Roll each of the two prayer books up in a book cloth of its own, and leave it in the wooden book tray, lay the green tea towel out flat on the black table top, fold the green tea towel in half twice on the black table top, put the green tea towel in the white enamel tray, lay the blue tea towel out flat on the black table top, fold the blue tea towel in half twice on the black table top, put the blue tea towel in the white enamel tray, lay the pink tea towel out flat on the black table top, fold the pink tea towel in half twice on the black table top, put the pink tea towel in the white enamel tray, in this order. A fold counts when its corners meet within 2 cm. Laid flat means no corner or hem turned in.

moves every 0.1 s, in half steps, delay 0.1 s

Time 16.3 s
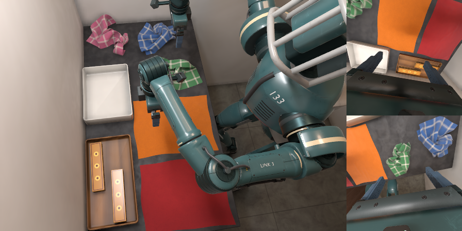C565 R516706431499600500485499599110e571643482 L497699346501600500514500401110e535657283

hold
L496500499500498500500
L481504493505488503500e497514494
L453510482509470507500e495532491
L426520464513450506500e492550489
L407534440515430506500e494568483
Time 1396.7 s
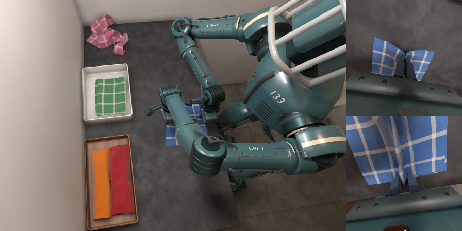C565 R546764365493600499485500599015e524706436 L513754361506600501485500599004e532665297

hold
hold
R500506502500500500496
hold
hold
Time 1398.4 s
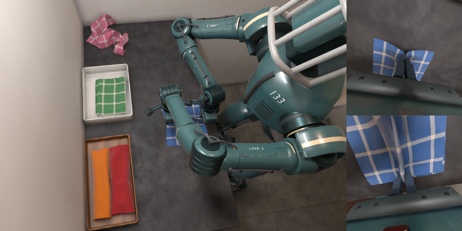C565 R546764366493600499485500599005e524706436 L513754361506600501485500599004e532665297

R500504500
hold
hold
R500504500502500500490
hold
R500504500500500500500
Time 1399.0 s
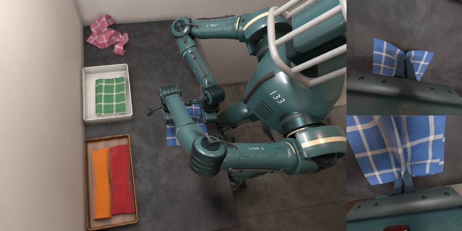C565 R546764365494600499485500599004e523706436 L513754361506600501485500599004e532665297

hold
hold
R500498500 L500498500
R502490502 L498496500502502502500
R502480502500502500500 L498494500
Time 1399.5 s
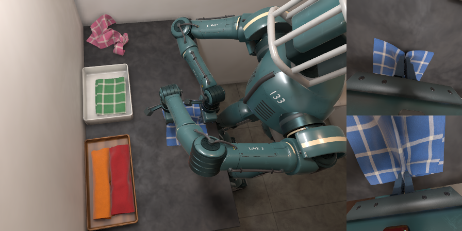C565 R546762366494600499485500599004e523706436 L513754361505600501485499599004e532665296

R502474500 L498492500
R500472500 L498490500
R500472500 L498490498
R500472500 L498488498
R500472500 L498486500
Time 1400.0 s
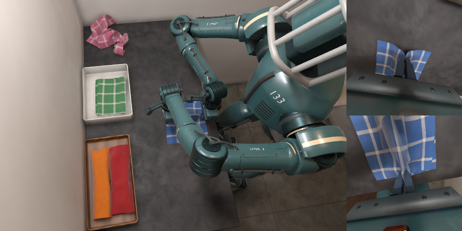C565 R547755366493600499486500599004e522703435 L513751360505600501485499599004e532664295

R500474500500498498500 L498484500
R500474500 L498482498500498500500
R498472500 L498480498
R496470501 L498478498
R496470501 L496476499500498500500
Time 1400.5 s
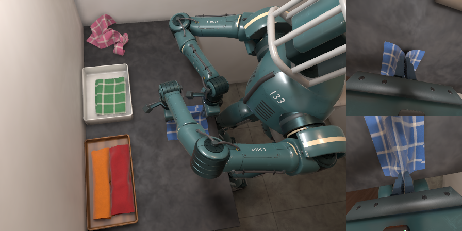C565 R546747366494600499485500599004e521699435 L512746360505600502484499599004e533661294

R496468501500498500500 L496474499
R496468501 L496474499500498500500
R496468501500498500500 L496474499500498500500
R496470501500496500500e494476497 L496476499500496500500
R496474501 L496478499
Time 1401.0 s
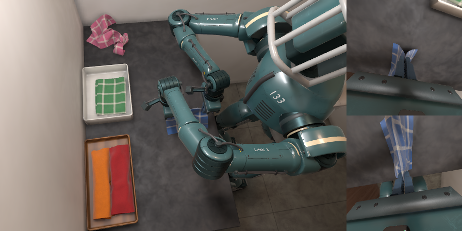C565 R545738366494600498482500598004e519694435 L511739360505600502482499598004e533657293

R498484500 L498486498
hold
hold
hold
hold
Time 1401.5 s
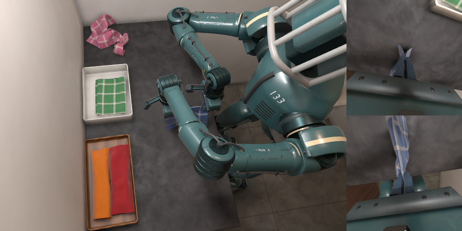C565 R545737366494600498482500598004e519693435 L511737360505600502482499598004e534656293

hold
hold
hold
hold
hold
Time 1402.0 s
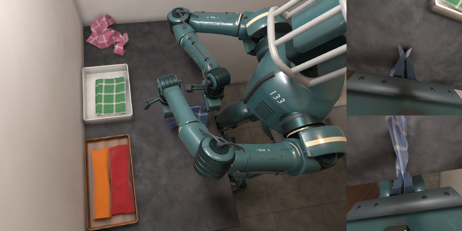C565 R545737366494600498482500598004e519693435 L511737360505600502482499598004e534656293

hold
hold
hold
hold
hold
